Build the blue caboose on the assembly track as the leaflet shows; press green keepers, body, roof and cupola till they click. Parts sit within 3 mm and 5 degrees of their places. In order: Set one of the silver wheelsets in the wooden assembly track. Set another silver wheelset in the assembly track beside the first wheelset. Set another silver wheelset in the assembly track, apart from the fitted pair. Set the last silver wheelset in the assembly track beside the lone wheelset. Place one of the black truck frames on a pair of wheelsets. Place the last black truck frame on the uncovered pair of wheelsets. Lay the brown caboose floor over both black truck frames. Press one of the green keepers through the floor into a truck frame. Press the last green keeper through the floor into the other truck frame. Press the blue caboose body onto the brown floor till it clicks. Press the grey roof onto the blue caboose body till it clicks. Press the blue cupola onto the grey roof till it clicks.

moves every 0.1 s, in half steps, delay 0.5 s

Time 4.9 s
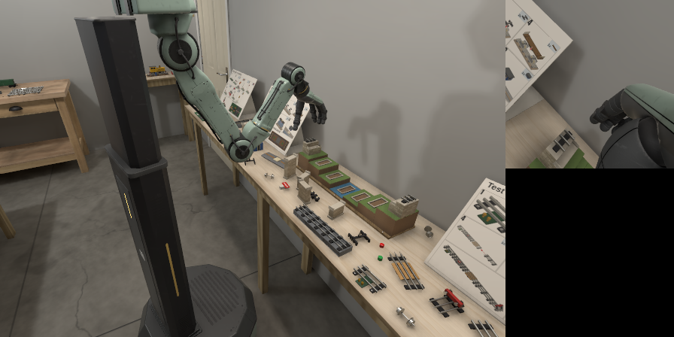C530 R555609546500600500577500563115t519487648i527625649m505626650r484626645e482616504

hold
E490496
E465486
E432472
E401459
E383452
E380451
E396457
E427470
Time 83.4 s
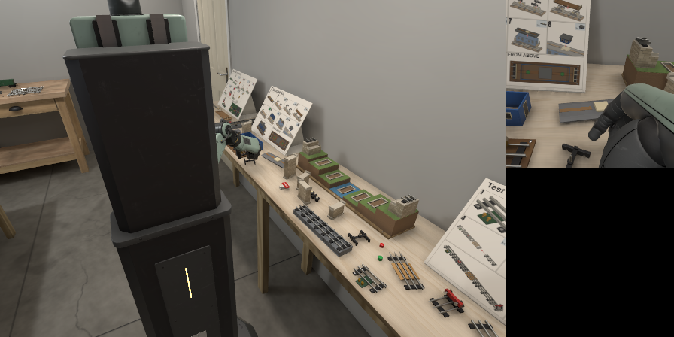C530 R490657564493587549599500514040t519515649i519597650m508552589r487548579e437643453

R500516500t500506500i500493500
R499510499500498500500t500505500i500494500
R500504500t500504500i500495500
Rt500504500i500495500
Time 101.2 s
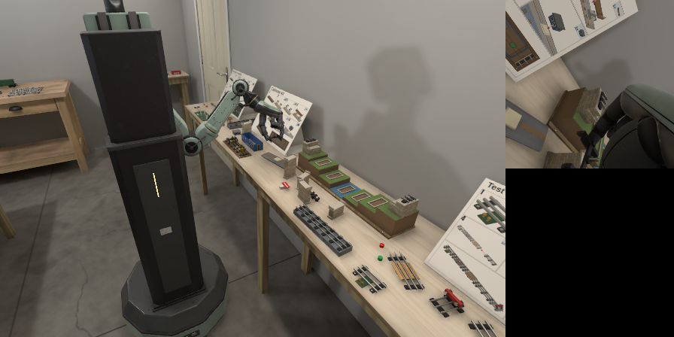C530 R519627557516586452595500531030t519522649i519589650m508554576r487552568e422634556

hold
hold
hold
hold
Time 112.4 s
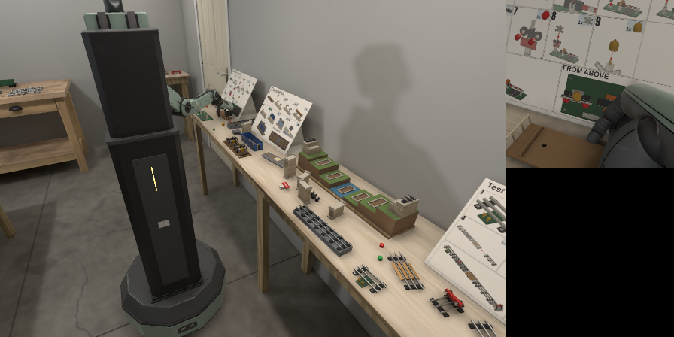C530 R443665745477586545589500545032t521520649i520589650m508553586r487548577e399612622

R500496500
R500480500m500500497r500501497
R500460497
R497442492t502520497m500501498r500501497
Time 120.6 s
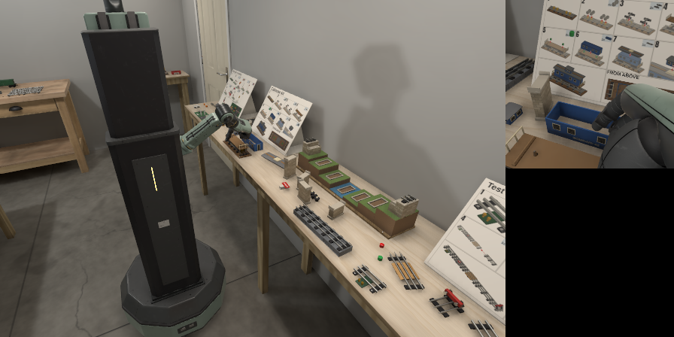C530 R475649607475585546590502544080t520489648i520624649m508552589r487548579e390645554

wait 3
R487496520499502499500t500508502i499490502
R470494544497506497500t500512501i499487502
R456494565493512496500t500514501i500486501
R448494577491514495500t500512500i500488500
R449494578491512495500t500510500i500489500
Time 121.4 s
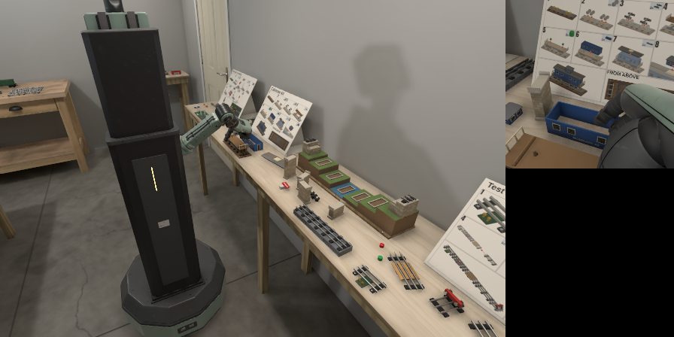C530 R475649607475585546590502544083t520487647i520625648m508552589r487548579e390645554

R453496574493512496500t500509499i500489495
R455496572494512497500t500510494i500490489
R452498573493512496500t501511487i502490484
R450498574493512496500t501510483i502491485
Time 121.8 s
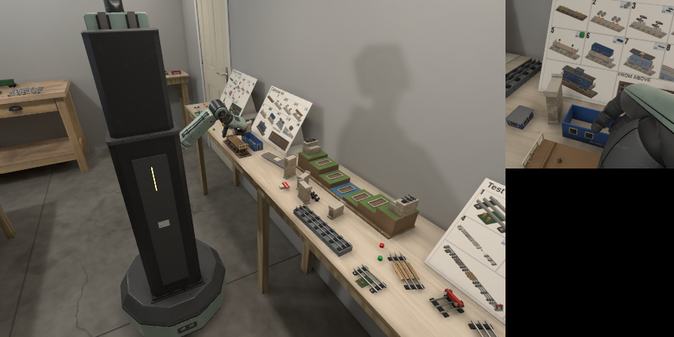C530 R467648620481588543593502537060t520502649i520609650m508552589r487548579e383646556

R450500577491512497500t501506487i502491491
R452504575491512497500t501506492i501491497
R451508580491512497500t501508497i501495500
R448514583490514499500t501510498i501495500
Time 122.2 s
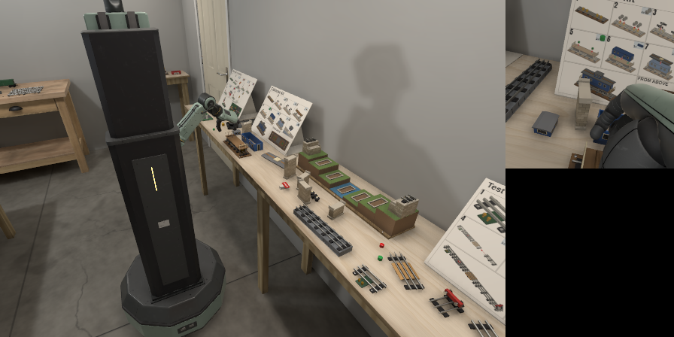C530 R457648636488591539596501527038t520515643i520594639m508552589r487548579e380646559

R448518583490514499500t501508499i501495500
R452522575493512499500t500506500
R461522562494508500500t500501500
R471516546494506500500t500501500
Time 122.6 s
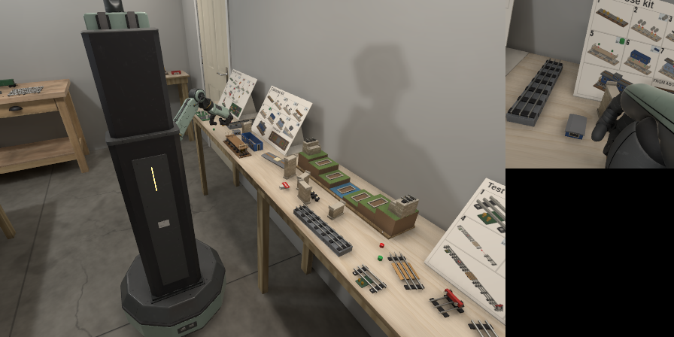C530 R446649653494594533598500518024t522525629i523583631m508552589r487548579e380645566

R481510529497504500500t500501500
R492504512t500500499i500498499
R499500501500500500500t500501500i499500500
hold
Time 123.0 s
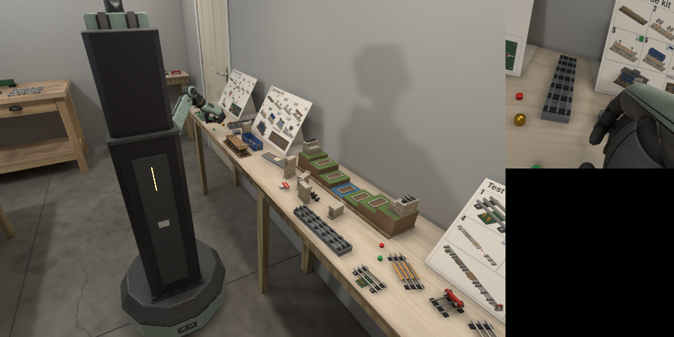C530 R436654669498596527600500508013t522533629i524578631m508552589r487548579e380643578

Ri500501500
R499508507
R499522518
R498530526
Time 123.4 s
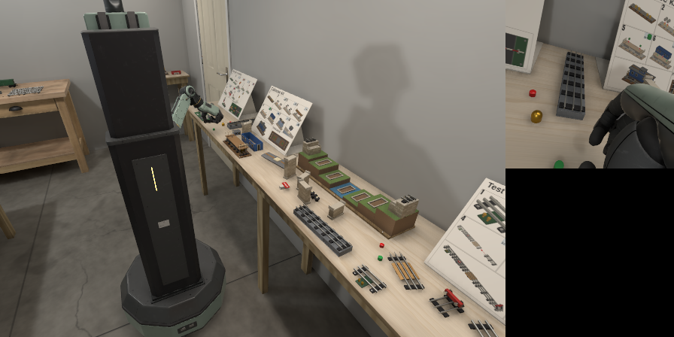C530 R434655673499597526600500506012t522534629i523577630m508552589r487548579e380642581

R498530526
R499528521
R499528516
R499526510
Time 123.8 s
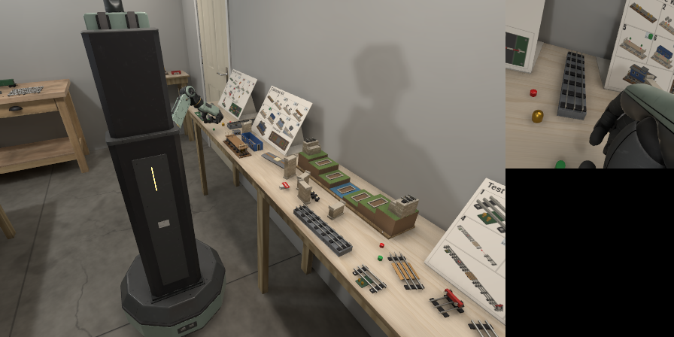C530 R433657675499597526600500506012t522534629i523578630m508552589r487548579e380642581

R500522503
R500518500t500503500i500497501
R500514500t500505500i500495501
R500508500
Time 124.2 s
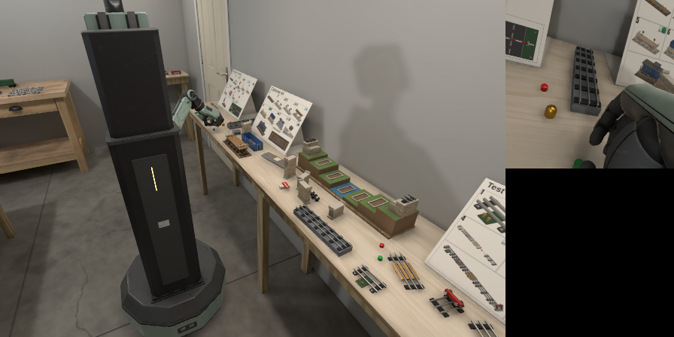C530 R433664680498597526600500506012t522534629i523578630m508552589r487548579e380641583

Ri501494500
Ri501494500
Rt500501500i501494500
Rt500502500i501494500
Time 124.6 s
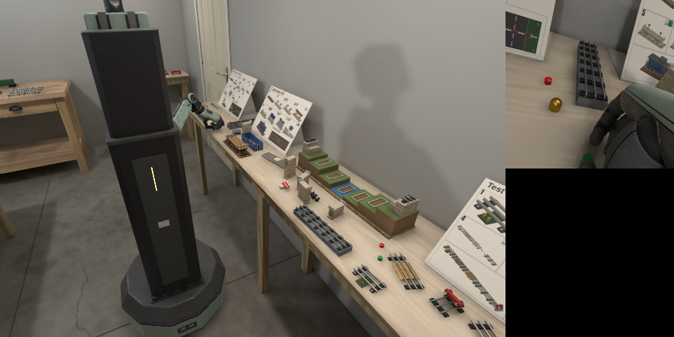C530 R433668680498597526600500506008t522537629i523576631m508552589r487548579e379642582

Rt500504500i501494500
Rt500500499i500499499
Rt500503498i500497497m500500499r500500499
Rt500504497i500496496m500500496r500500497
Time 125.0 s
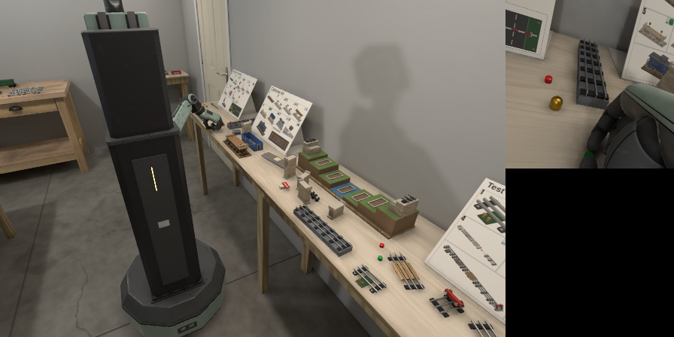C530 R433669680499597526600500506002t522540629i525569631m508552589r487548579e379642582

Rt501505498i501495498r500500496
Rm500500496
Rt500503499i500497499m500500496r500500497
Rr500501497
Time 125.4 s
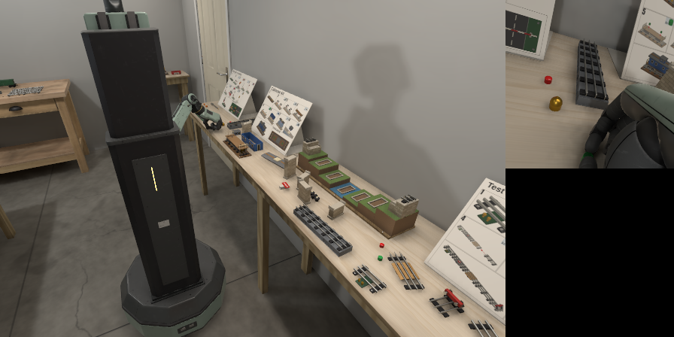C530 R433668680499597526600500506001t522540629i525567631m508552589r487548579e379642582

R500494500m500501497
R500480500i501497498
R501460499
R503444497
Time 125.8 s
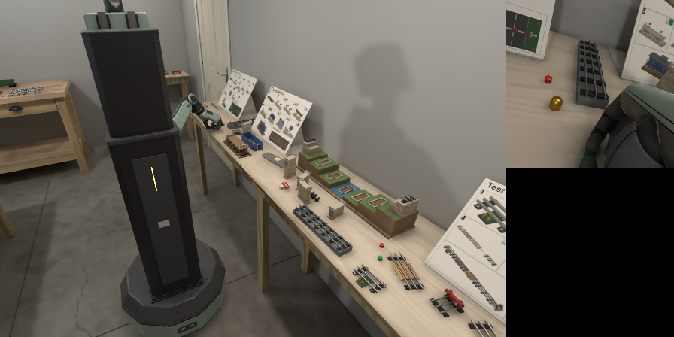C530 R433668680499597526600500506001t523540629i525566631m508552584r487549575e379642582

R512438481
R528442455t500504498i500496498
R541452432r500501499
R548464419t501505498i501495498m500500498r500501498
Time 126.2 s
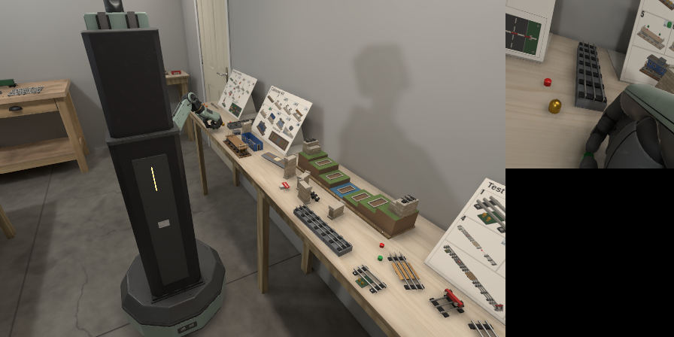C530 R433664680499597526600500506001t522540629i525566631m508553581r487549573e380641583

R552476415t501506498m500500497r500501497
R553488413i501494497m500500497r500501497
R555494414m500501497r500501497
R553498413t500506497
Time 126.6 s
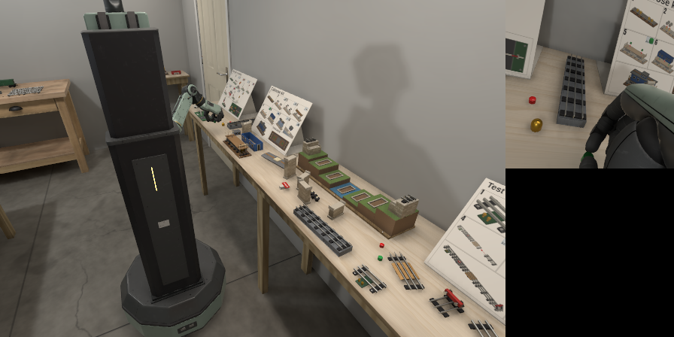C530 R439651671499596526600500506001t522540629i525566631m508553581r487550573e382641582

R553500413
R553502413
R551504419
R544506429
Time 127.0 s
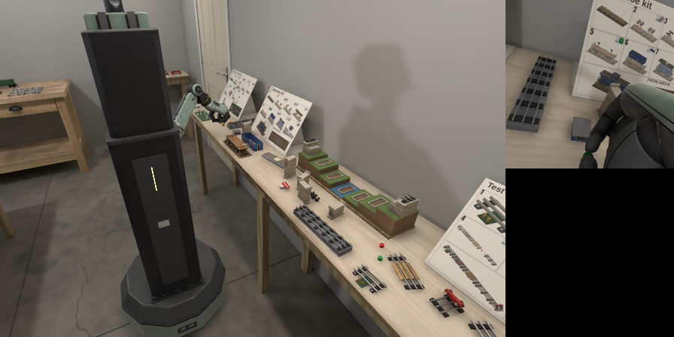C530 R451648652498596526600500506001t523540629i524566632m508554578r487551569e383644572

R532516448
R516530474
R505530491
Rt500505498m500500499r500500499
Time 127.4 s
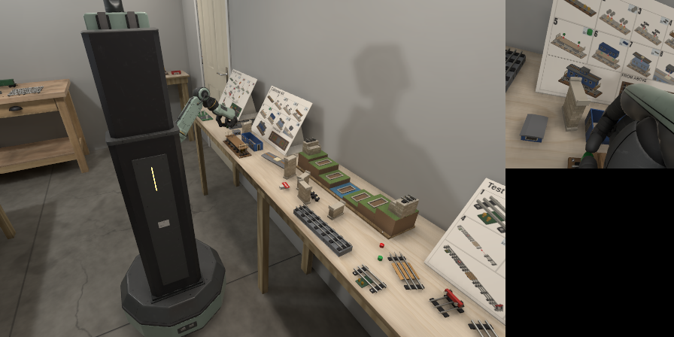C530 R462648633498596527600500506001t522540629i524566632m508554576r487552568e383645564

Rt500504499i501496498m500499500r499500500
Rt500503499m500499502r500499502
Rm500499504r500499504
R500504500m500499504
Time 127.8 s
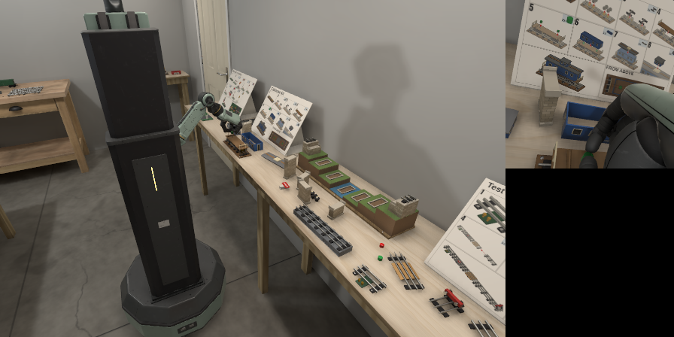C530 R467653625498596526600500506001t522540629i524566632m508554576r487552568e381646560

R499510499499500499500
R499514499
R500514500
R500512500m500500501r500499501
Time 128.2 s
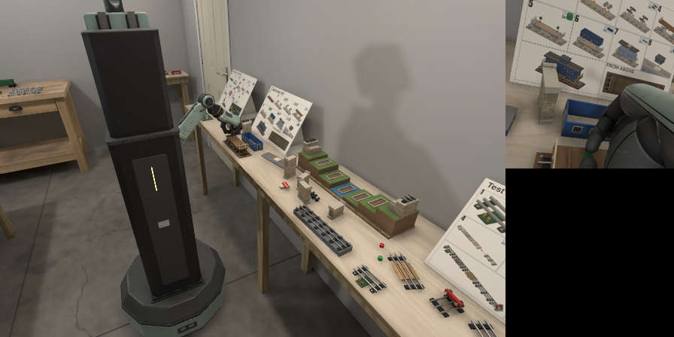C530 R467653625498597526600500506001t522540629i525566632m508553578r486551570e381646560

R500510500
R500508500
Rt500504498
hold
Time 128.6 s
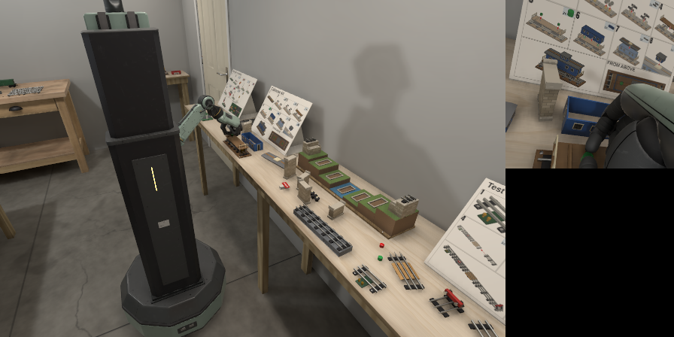C530 R467656625499597525600499506001t522540629i525566632m508552580r486551571e380646559

Rt500505498m500501499r500501499
Ri500495497m500501497r500501498
R500508500t501509496i502492495m500501498
R499512499t502514493i503487492
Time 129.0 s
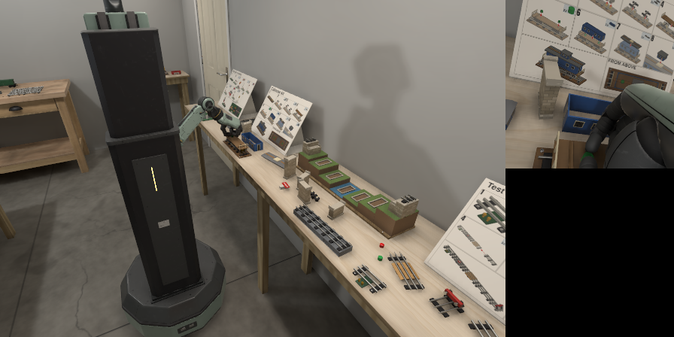C530 R467657625499597526600499506001t522540629i525566631m508552581r486550572e379646558

R499516499t502516492i503486491m500500498r500501498
R497520500r500501498
R497524500t501516493m500500498r500501498
R497528500i502485492m500500498
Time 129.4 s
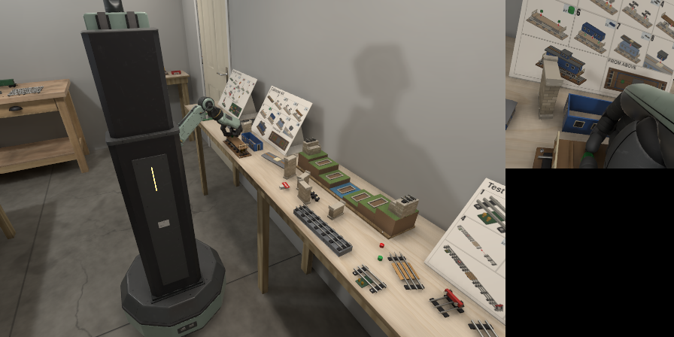C530 R467657625499597526600499506001t522539629i525566631m508553579r486551571e379646558

R499528499
hold
R497528500
hold
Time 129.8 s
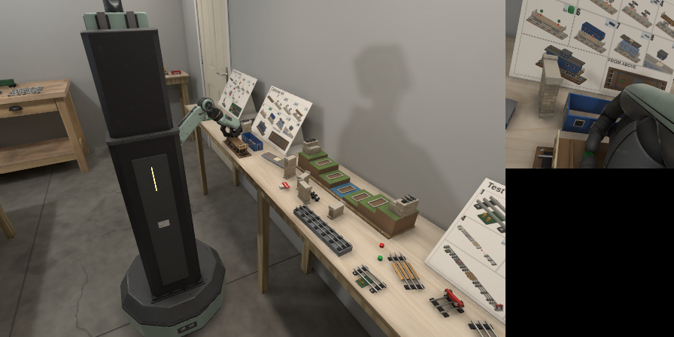C530 R467658625500596526600498506001t523540628i525567630m508554577r486552569e378646558

hold
R499516501t500508497i502492496
R502504504t499500500i500499500
R503502503t500499500i500501500
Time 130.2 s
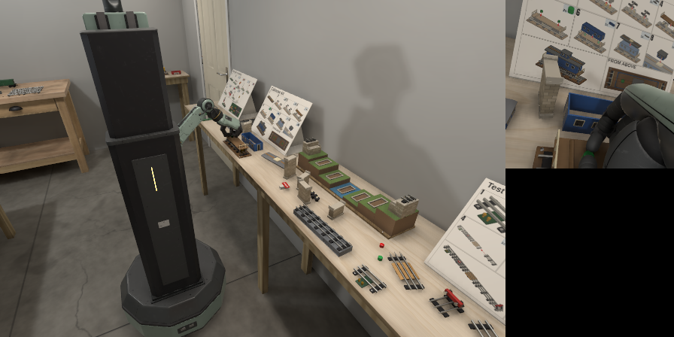C530 R467658625500596527600498506001t524540628i525567630m508554576r486552568e378646557

Rt500499500
Ri500502500
Rt500498500i499502500
R501492501t500495500i499504500
R500482500t500495501
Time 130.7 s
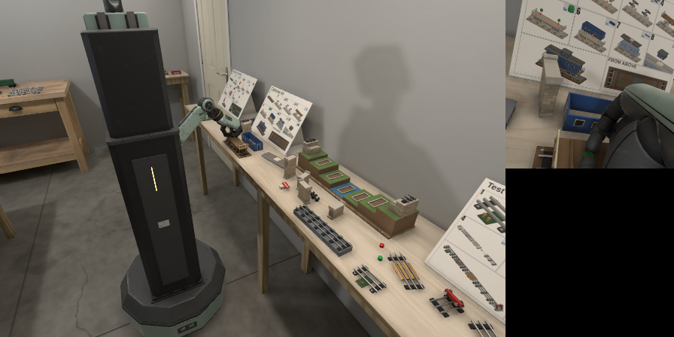C530 R467658625499597526600499506002t524539628i525566630m508554576r486552568e379646558

R501474493t500498501i500505500m500499505r500498504
R501470484t499501501i499504500m500499507r500499506
R501472479t499503500m499501508r500499506
R502482477t499503500m499500507r500499506
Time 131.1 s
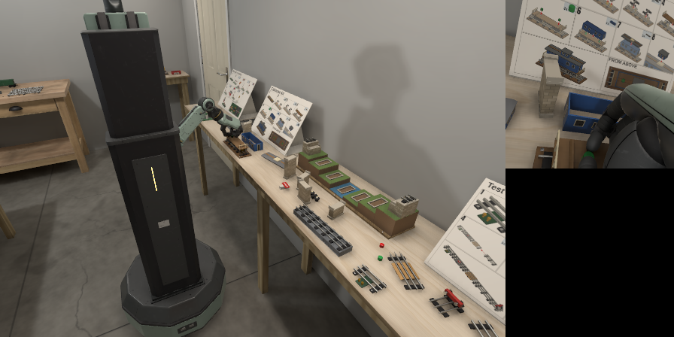C530 R467658625499597525600499506005t524537627i524569630m508554576r486552568e379646559

R502492486i500501500m500500506r500498505
R500498494r500499504
Rm500500503r500499503
hold
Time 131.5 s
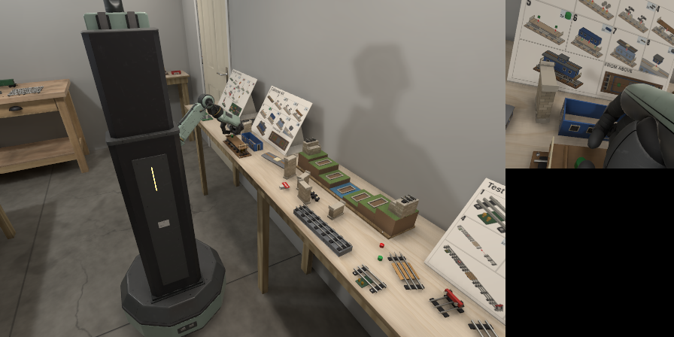C530 R467652623499597526600499506010t523535629i524574630m508552581r486550573e381646559

Rt500498500i500502500
R506496500497492500500
R511492500494484500500
R517490497492480500500t500499500
